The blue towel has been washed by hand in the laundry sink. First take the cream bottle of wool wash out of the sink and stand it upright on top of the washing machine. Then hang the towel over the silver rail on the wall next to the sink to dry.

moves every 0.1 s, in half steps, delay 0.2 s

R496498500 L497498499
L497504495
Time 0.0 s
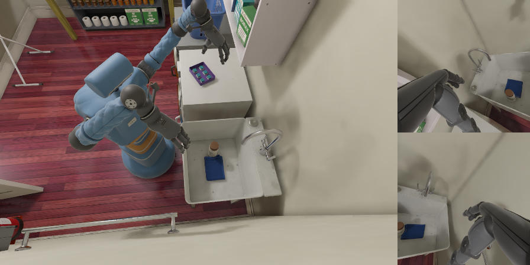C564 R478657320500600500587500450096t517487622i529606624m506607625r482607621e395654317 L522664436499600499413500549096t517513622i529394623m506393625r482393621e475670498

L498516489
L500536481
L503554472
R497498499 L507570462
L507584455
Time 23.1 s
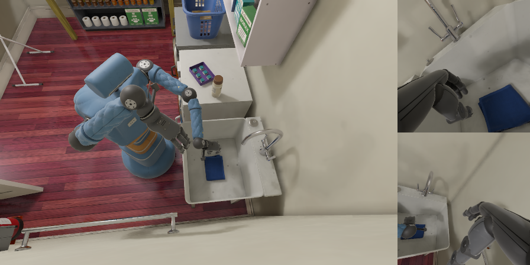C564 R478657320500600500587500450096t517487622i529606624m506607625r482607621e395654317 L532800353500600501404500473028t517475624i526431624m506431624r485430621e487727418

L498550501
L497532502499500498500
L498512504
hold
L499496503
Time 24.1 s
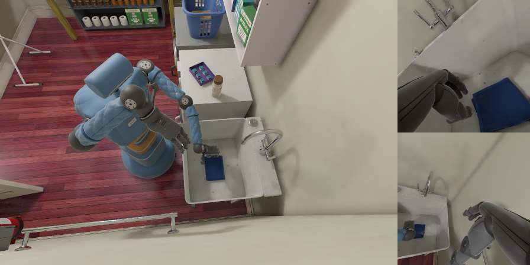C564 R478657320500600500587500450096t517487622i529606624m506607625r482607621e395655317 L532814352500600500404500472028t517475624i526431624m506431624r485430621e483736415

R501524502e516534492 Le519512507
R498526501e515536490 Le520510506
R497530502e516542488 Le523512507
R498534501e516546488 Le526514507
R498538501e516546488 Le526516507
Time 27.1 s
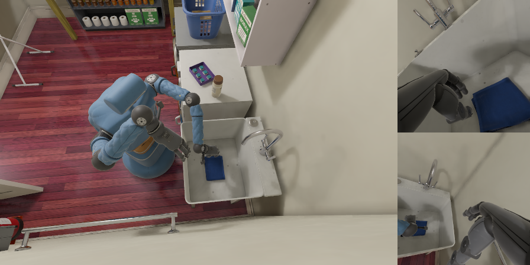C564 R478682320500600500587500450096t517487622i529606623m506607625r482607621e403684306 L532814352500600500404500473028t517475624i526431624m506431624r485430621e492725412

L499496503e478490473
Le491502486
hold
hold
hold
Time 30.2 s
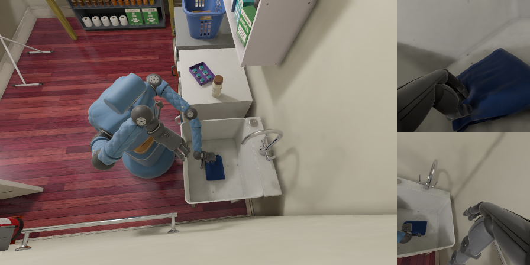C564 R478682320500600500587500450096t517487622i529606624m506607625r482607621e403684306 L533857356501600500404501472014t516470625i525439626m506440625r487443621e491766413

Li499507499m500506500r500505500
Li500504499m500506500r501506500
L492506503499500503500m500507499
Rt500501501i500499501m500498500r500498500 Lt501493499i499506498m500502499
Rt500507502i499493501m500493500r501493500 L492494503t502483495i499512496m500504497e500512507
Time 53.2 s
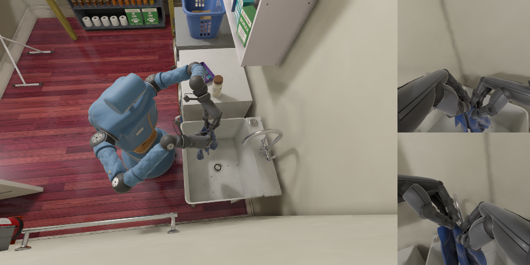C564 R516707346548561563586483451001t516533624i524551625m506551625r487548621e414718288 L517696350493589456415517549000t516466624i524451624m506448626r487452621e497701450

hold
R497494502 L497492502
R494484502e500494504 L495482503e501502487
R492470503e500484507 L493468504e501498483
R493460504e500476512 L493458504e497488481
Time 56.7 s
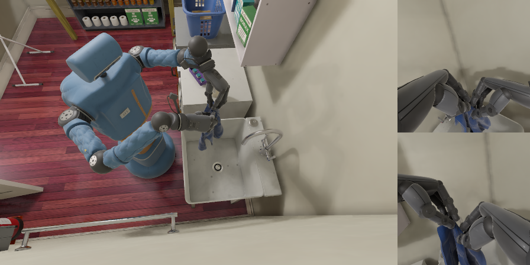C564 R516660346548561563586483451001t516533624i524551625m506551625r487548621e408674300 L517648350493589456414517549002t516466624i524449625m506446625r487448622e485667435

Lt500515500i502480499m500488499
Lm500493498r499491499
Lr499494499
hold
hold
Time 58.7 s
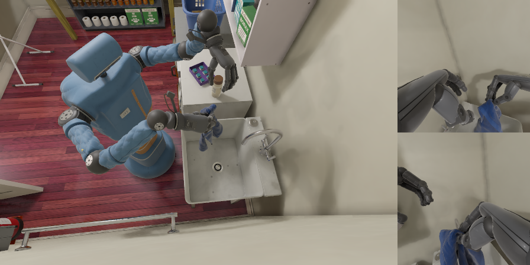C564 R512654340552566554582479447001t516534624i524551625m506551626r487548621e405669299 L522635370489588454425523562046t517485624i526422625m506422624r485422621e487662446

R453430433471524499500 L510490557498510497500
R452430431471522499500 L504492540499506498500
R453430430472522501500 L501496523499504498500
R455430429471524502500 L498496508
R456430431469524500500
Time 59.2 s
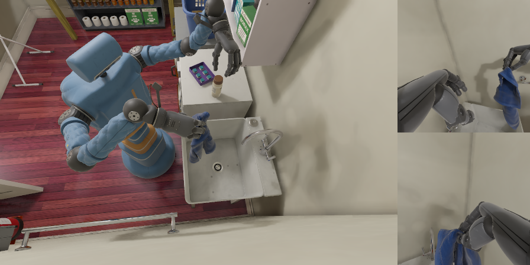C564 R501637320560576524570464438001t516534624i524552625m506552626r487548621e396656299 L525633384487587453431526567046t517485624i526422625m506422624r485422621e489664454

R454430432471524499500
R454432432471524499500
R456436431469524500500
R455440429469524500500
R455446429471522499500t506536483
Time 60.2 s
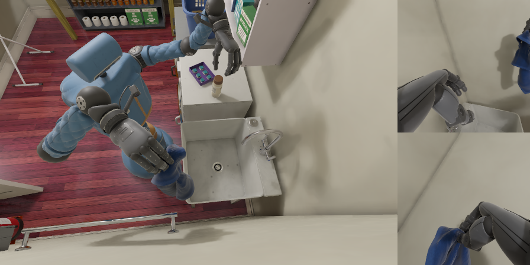C564 R478607278555572457544432442000t516535624i524552625m506552626r487548621e382641302 L525633384487587453431526568046t517485624i526422625m506422624r485422621e489664454

R458484434474520500500
R458488434476518499500
R461490435477518501500
R462494436478518500500
R465498441480516498500
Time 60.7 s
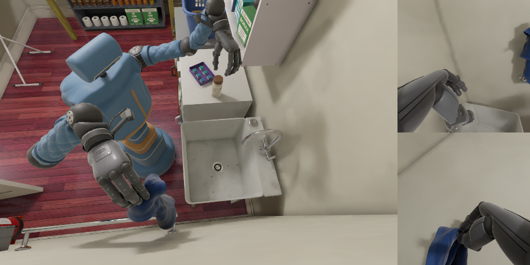C564 R467603258544559432534419452000t515535623i524552626m506552626r487548621e376644297 L525633384487587453431526568046t517485624i526422625m506422624r485422621e489664454

R470500453484512501500
R478500469488508500500
R488498484493506500500
hold
hold
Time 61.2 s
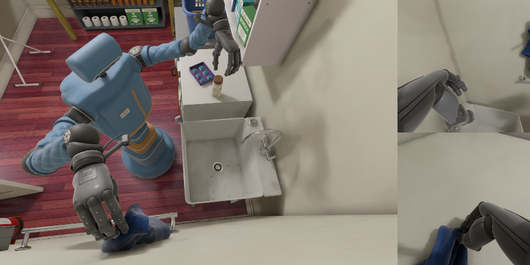C564 R460603246536549421530414459000t515536623i524552626m506552626r487548621e371647293 L525633383487587453431526568046t517485624i526422625m506422624r485422621e489664454

hold
hold
hold
hold
hold
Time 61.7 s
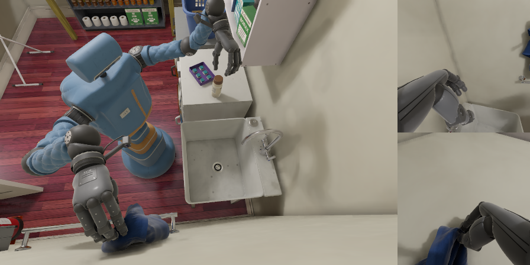C564 R460603246536549421529413459000t515536623i524552626m506552626r487548621e371647293 L525633383487587453431526568046t517485624i526422625m506422624r485422621e489664454

L498496504
hold
hold
L497498502
hold
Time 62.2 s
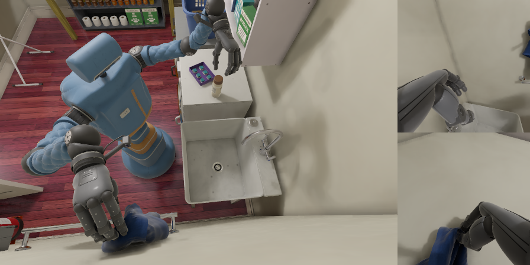C564 R460603246536549421529414459000t515536623i524552626m506552626r487548621e371647293 L525633384487587453431526568046t517485624i526422625m506422624r485422621e489664454

hold
hold
hold
hold
hold
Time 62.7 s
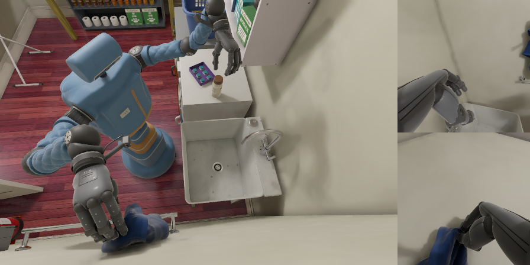C564 R460603246536549421530414459000t515536623i524552626m506552626r487548621e371647293 L525633384487587453431526568046t517485624i526422625m506422624r485422621e489664454

hold
hold
hold
hold
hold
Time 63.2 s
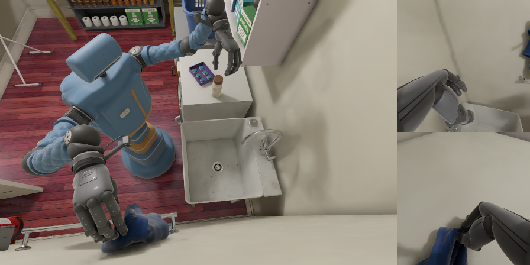C564 R460603246536549421530414459000t515536623i524552626m506552626r487548621e371647293 L525633384487587453431526568046t517485624i526422625m506422624r485422621e489664454

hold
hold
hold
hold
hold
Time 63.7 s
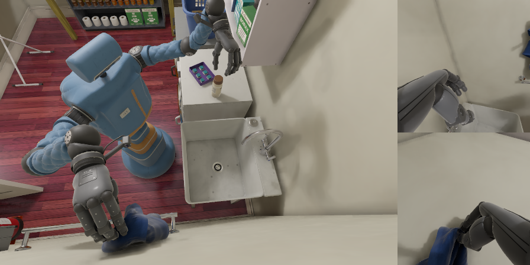C564 R460603246536549421530414459000t515536623i524553626m506552626r487548621e371647293 L525633384487587453431526568046t517485624i526422625m506422624r485422621e489664454

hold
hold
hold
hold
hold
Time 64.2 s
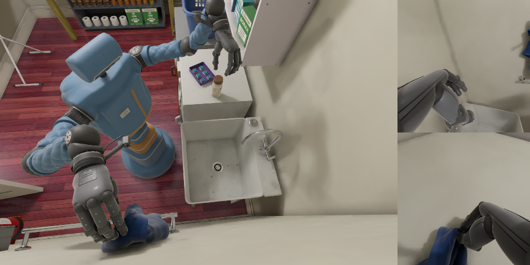C564 R460603246536549421529414459000t515536623i524553626m506552626r487548621e371647293 L525633384487587453431526568046t517485624i526422625m506422624r485422621e489664454

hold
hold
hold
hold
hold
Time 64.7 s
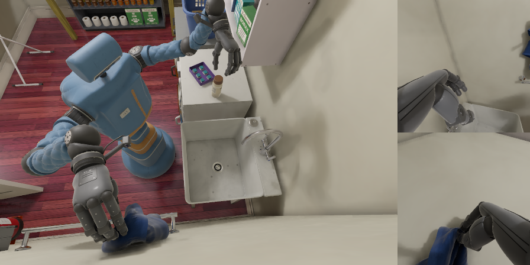C564 R460603246536549421529414459000t515536623i524553626m506552626r487548621e371647293 L525633384487587453431526568046t517485624i526422625m506422624r485422621e489664454

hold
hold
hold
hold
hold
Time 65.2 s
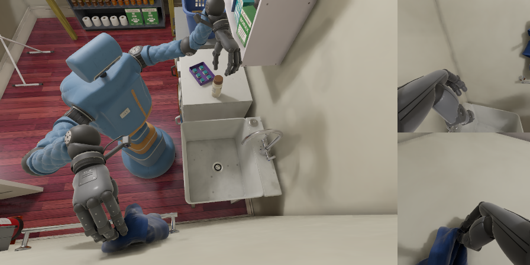C564 R460603246536549421530414459000t515536623i524553626m506552626r487548621e371647293 L525633384487587453431526568046t517485624i526422625m506422624r485422621e489664454

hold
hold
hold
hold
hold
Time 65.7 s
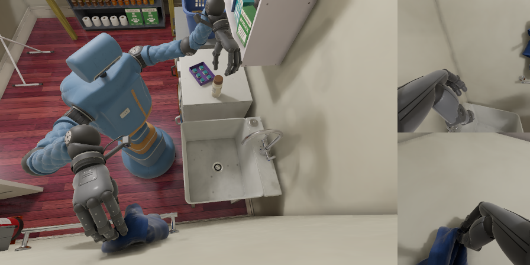C564 R460603246536549421530414459000t515536623i524553626m506552626r487548621e371647293 L525633384487587453431526568046t517485624i526422625m506422624r485422621e489664454

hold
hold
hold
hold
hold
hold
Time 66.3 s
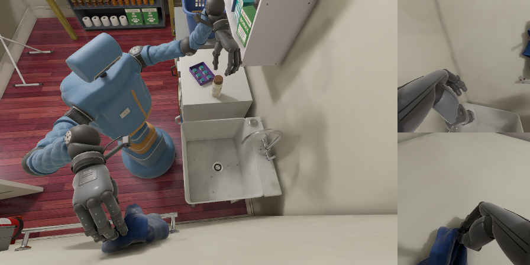C564 R460603246536549421530414459000t515536623i524553626m506552626r487548621e371647293 L525633384487587453431526568046t517485624i526422625m506422624r485422621e489664454

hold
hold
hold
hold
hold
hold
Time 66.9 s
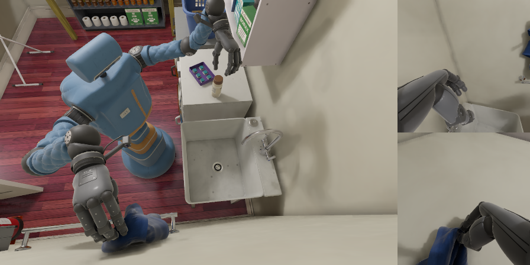C564 R460603246536549421530414459000t515536623i524553626m506552626r487548621e371647293 L525633384487587453431526568046t517485624i526422625m506422624r485422621e489664454

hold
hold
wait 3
R492498495
R487502487
R481514486
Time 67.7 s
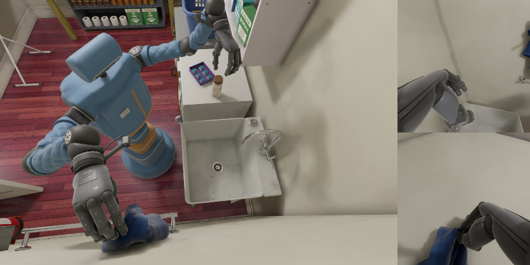C564 R460603246536549421529413459000t515536623i524553626m506552626r487548621e371647293 L525633384487587453431526568046t517485624i526422625m506422624r485422621e489664454

R480526487
R477536491
R479542497
R478546500
R479548501
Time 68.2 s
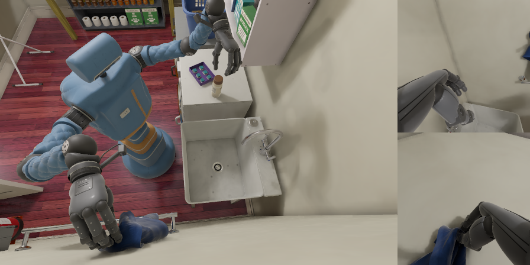C564 R455611242536549421529413460000t515536623i524553626m506552626r487548621e364653287 L525633384487587453431526568046t517485624i526422625m506422624r485422621e489664454

R478548500501500502500
R479550501502500503500
R477554501504500510500
R477556501507498515500
R476560503510496520500
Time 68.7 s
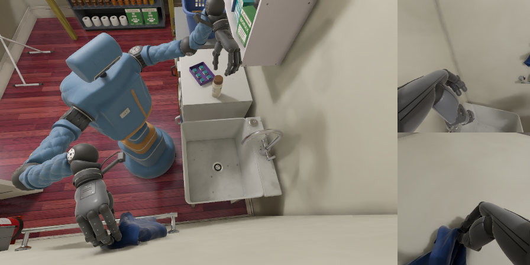C564 R450626242535552422532415458000t515536623i524553626m506552626r487548621e356660282 L525633384487587453431526568046t517485624i526422625m506422624r485422621e489664454

R477566505513496525500
R480568506517496530500
R484570508519496533500
R489572512519496533500
R492572514519496533500
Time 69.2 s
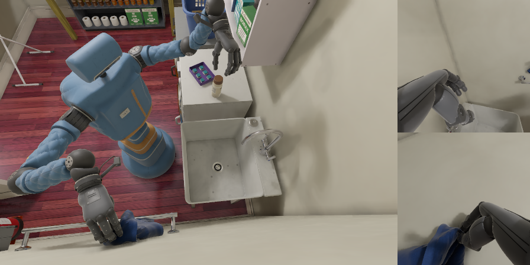C564 R444646242523568431553432450000t516535624i524552625m506551626r487548621e350665280 L525633383487587453431526568046t517485624i526422625m506422624r485422621e489664454

R495568522516496533500
R497564533515496531500e511494502
R498552549512496526500
R495536563507496522500
R493526568505496518500
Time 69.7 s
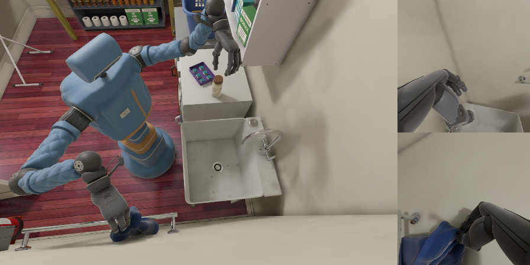C564 R442665250503581442571457444000t516535624i524552625m506551626r487548621e351665280 L525633383487587453431526568046t517485624i526422625m506422624r485422621e489664454

R492520569504496514500
R493522568504494514500
R494528565502494515500
R494536558502496515500
R494544554502496515500
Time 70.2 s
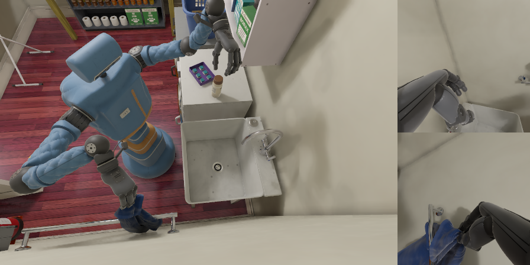C564 R441673268494583444579470447000t516535624i524552625m506550625r487548621e354663281 L525633384487587453431526568046t517485624i526422625m506422624r485422621e489664454

R495550548502496515500
R495554544502496515500
R496556538502496515500
R496558535504496514500e519502500
R497562528504496514500
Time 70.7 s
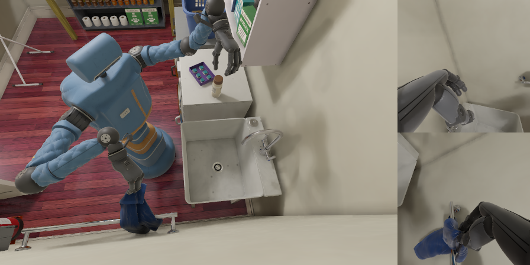C564 R439688280485582445584482449000t517535624i524552625m506550625r487548621e358664281 L525633384487587453431526568046t517485624i526422625m506422624r485422621e489664454

R497564518502494515500
R500568507502494515500
R501568497503496512500
R500568493503496512500
R500566488501496513500
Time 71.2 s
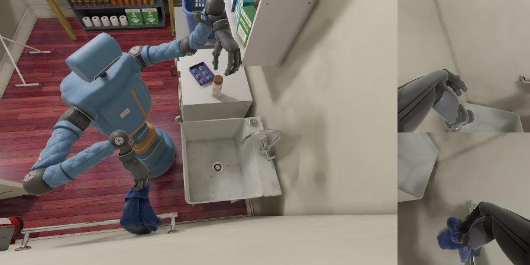C564 R439707283476581447588495453000t517535624i524552625m506550625r487548621e362668279 L525633384487587453431526568046t517485624i526422625m506422624r485422621e489664454

R502562477501494513500
R504560469502494515500
R503554460502496515500
R504548455501496513500
R505544452500496512500
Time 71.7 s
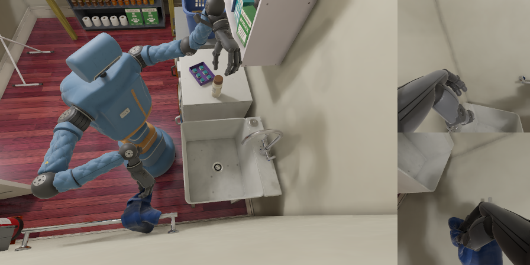C564 R440724276467578447590508457000t517535624i524552625m506550625r487548621e363675278 L525633384487587453431526568046t517485624i526422625m506422624r485422621e489664454

R504540455502496511500e506512498
R504530465501496509500e507504500
R502518477502496506500
R499506491
R497500499
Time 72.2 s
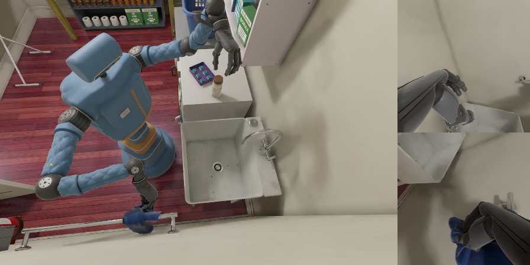C564 R441734265462576447590517460000t517535624i524552625m506549625r487548621e364678277 L525633384487587453431526568046t517485624i526422625m506422624r485422621e489664454

hold
hold
hold
hold
hold
hold
